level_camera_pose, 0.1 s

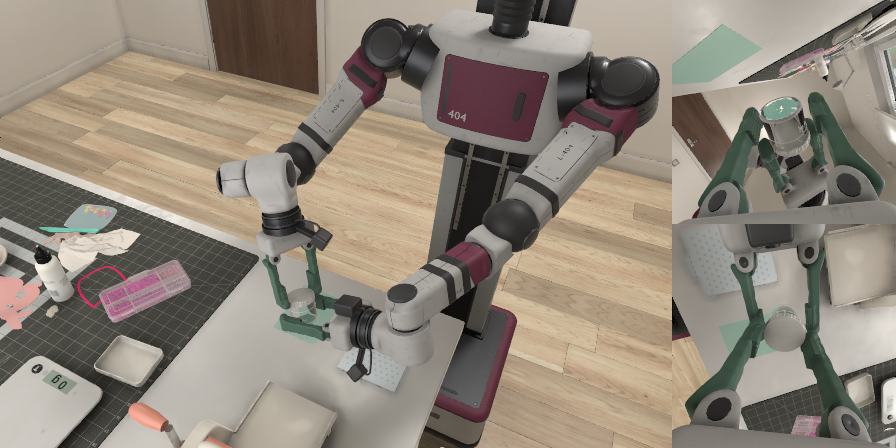R -66 669 574, 16 93 -32, -81 -6 -58, 47. L -62 706 560, -82 30 48, -55 -19 -82, 59. Camera 1563, 0 67 74, 100 0 0
R483667393516593468419494442047 L485677390418530548445481418059

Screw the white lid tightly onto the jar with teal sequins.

R483667393516593468419494442036 L484677390418530548446481418061
